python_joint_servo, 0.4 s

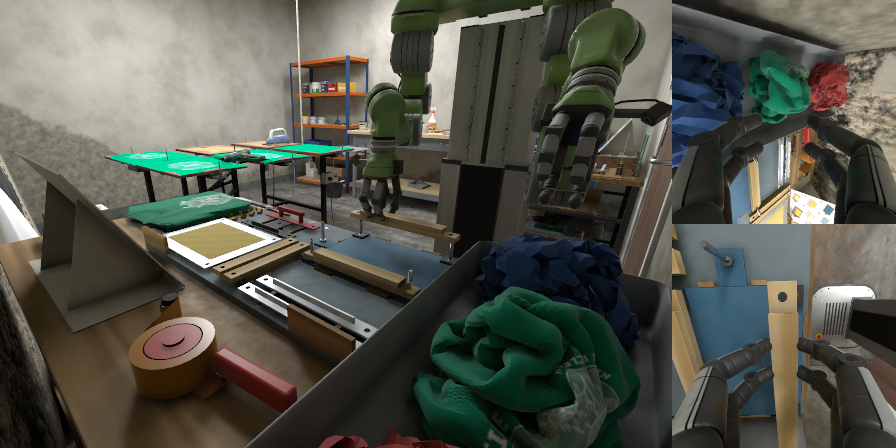R joints -20 -40 86 65 124 142 -36, 397 -82 109, 0 -1 -100, -100 -1 0, 23, tips 19 -19 146, 18 20 146, -18 21 146, -18 -19 145. L joints 18 16 -4 141 131 149 -70, 521 290 253, 64 1 -76, 76 1 64, 49, tips 18 33 146, 18 -32 146, -18 -32 146, -18 33 146. Torso joints 744. Base. Camera 1051 349 356, -71 -62 -33, -66 75 -1
right.servo_j([-0.355, -0.705, 1.497, 1.132, 2.162, 2.485, -0.633])
right.gripper.move(0.023)
right.move_thumb(0.019, -0.019, 0.146)
right.move_index(0.018, 0.020, 0.146)
right.move_middle(-0.018, 0.021, 0.146)
right.move_ring(-0.018, -0.019, 0.145)
left.servo_j([0.310, 0.286, -0.075, 2.453, 2.280, 2.602, -1.219])
left.gripper.move(0.049)
left.move_thumb(0.018, 0.033, 0.146)
left.move_index(0.018, -0.032, 0.146)
left.move_middle(-0.018, -0.032, 0.146)
left.move_ring(-0.018, 0.033, 0.146)
torso.move(0.744)
base.move(0.000, 0.000, 0.000)

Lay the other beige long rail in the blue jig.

right.servo_j([-0.363, -0.764, 1.490, 1.197, 2.171, 2.483, -0.611])
right.gripper.move(0.009)
right.move_thumb(0.018, 0.005, 0.135)
right.move_index(0.019, -0.016, 0.127)
right.move_middle(-0.017, -0.014, 0.129)
right.move_ring(-0.017, 0.014, 0.128)
left.servo_j([0.310, 0.287, -0.076, 2.452, 2.281, 2.600, -1.217])
left.move_thumb(0.018, 0.033, 0.147)
left.move_index(0.018, -0.033, 0.146)
left.move_middle(-0.018, -0.033, 0.146)
